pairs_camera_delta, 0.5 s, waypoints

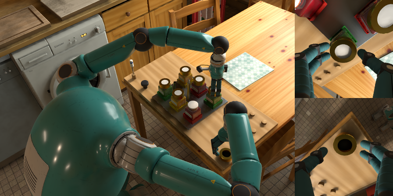R 314 204 1063, 11 68 73, -99 6 9, 65, tips 0 -42 145, 12 41 147, -12 41 146. L 300 -44 1214, 10 68 73, 13 -74 66, 55, tips 0 36 145, 12 -36 147, -12 -36 147. Base. Camera 1747, -11 -68 -73

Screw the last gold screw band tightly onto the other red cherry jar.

R: position x=+1 y=+1 z=+0 rotation rx=+0.1 ry=+0.0 rz=+0.2 grip=+1 thumb thumb_x=+0 thumb_y=+0 thumb_z=+0 index index_x=+0 index_y=+0 index_z=+0 middle middle_x=+0 middle_y=+1 middle_z=+0 | L: position x=-1 y=+1 z=+0 rotation rx=+0.0 ry=+0.1 rz=+0.2 grip=-23 thumb thumb_x=+0 thumb_y=-24 thumb_z=-6 index index_x=+0 index_y=+19 index_z=-4 middle middle_x=+0 middle_y=+19 middle_z=-4 | base forward=+0 left=+0 turn_left=+0.0
